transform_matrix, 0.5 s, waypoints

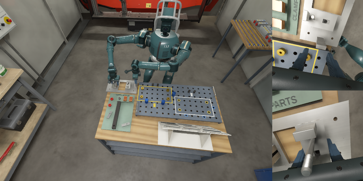R 516 -294 854, 0 0 -100, 38 -93 0, 45. L 440 -88 949, 0 0 -100, -93 -38 0, 47. Base. Camera 1129 314 1915, -49 -29 -82, -48 88 -3
right matrix: 0.926 0.377 0.005 0.516 0.377 -0.926 0.002 -0.294 0.005 0.000 -1.000 0.854; gripper: 0.045
left matrix: 0.377 -0.926 -0.003 0.440 -0.926 -0.377 0.004 -0.088 -0.005 0.001 -1.000 0.949; gripper: 0.047
base: 0.000 0.000 0.000

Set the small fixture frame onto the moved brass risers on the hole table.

right matrix: 0.927 0.375 0.003 0.516 0.375 -0.927 0.003 -0.294 0.004 -0.002 -1.000 0.855; gripper: 0.035
left matrix: 0.381 -0.925 -0.004 0.439 -0.925 -0.381 0.010 -0.103 -0.011 0.000 -1.000 0.942
